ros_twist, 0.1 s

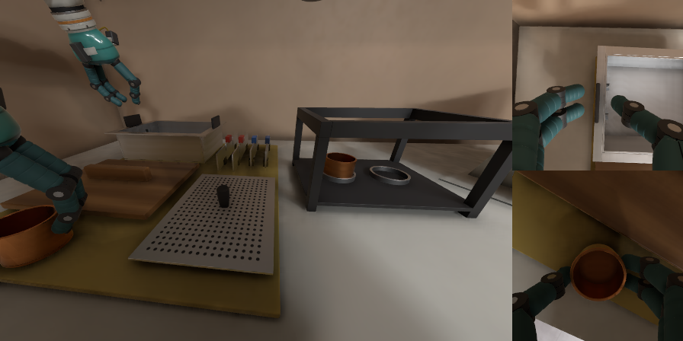R 377 206 45, 17 5 -98, 28 -96 0, 49, tips 0 -34 145, 12 32 147, -12 32 147. L 747 233 154, 41 -12 -91, -30 -96 0, 28, tips 0 23 145, 12 -22 146, -12 -22 146. Base. Camera 191 -17 176, 89 -17 -43, -19 -98 0

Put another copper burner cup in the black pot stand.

right_twist: {linear: {x: 0.000, y: 0.000, z: 0.009}, angular: {x: 0.00, y: 0.00, z: 0.00}}
right_gripper: {position: 0.033}
right_thumb: {thumb_x: 0.000, thumb_y: 0.011, thumb_z: 0.000}
right_index: {index_x: 0.000, index_y: -0.010, index_z: -0.003}
right_middle: {middle_x: 0.000, middle_y: -0.014, middle_z: -0.002}
left_twist: {linear: {x: 0.000, y: 0.000, z: 0.000}, angular: {x: 0.00, y: 0.00, z: 0.00}}
left_gripper: {position: 0.028}
left_thumb: {thumb_x: 0.000, thumb_y: 0.000, thumb_z: 0.000}
left_index: {index_x: 0.000, index_y: 0.000, index_z: 0.000}
left_middle: {middle_x: 0.000, middle_y: 0.000, middle_z: 0.000}
cmd_vel: {linear: {x: 0.000, y: 0.000}, angular: {z: 0.00}}
